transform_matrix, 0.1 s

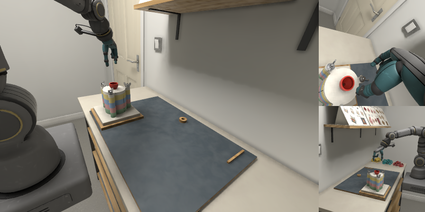R 377 292 286, 0 0 -100, 76 65 0, 37, tips 13 5 105, 13 74 106, 5 36 62. Base. Camera 169 -379 409, 53 72 -45, 82 -57 5
matrix: -0.648 0.762 -0.004 0.377 0.762 0.648 -0.001 0.292 0.002 -0.004 -1.000 0.286; gripper: 0.037; thumb: 0.013 0.005 0.105; index: 0.013 0.074 0.106; middle: 0.005 0.036 0.062
base: 0.000 0.000 0.000

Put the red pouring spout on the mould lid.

matrix: -0.648 0.762 -0.006 0.378 0.762 0.648 -0.002 0.293 0.002 -0.006 -1.000 0.292; gripper: 0.038
